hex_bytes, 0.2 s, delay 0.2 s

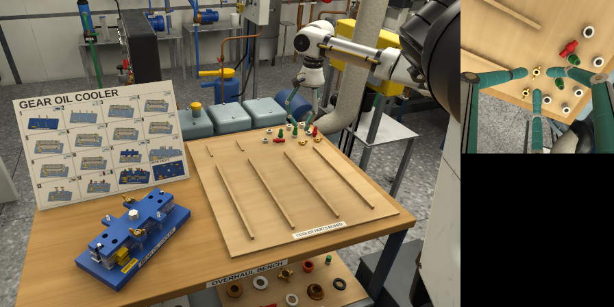R 249 537 965, -1 100 -1, -24 0 97, 34, tips 0 -23 199, 20 12 199, -21 12 200. Base. Camera 1483, 0 56 83, 100 -1 0

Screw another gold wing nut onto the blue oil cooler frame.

7FC7FD84C800800800CE3800800800800800800800800800800800800
